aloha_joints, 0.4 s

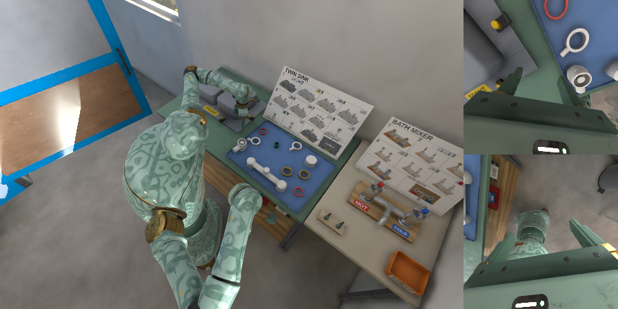R joints 137 50 -88 126 -99 123 -143, 366 -189 292, 0 0 -100, 0 -100 0, 110. L joints 83 107 -72 131 126 -103 67, 318 455 117, -1 0 -100, 17 -98 0, 71. Torso joints 219. Base. Camera 367 -426 1067, -8 56 -83, 100 10 -3
[1.457, 1.869, -1.258, 2.284, 2.199, -1.803, 1.166, 0.64, 2.383, 0.873, -1.528, 2.206, -1.725, 2.146, -2.496, 1.00, 0.219, 0.000, 0.000, 0.000]

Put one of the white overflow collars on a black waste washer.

[1.372, 1.543, -1.247, 2.194, 2.063, -1.798, 1.330, 0.64, 2.383, 0.874, -1.526, 2.207, -1.723, 2.146, -2.495, 1.00, 0.219, 0.000, 0.000, 0.000]
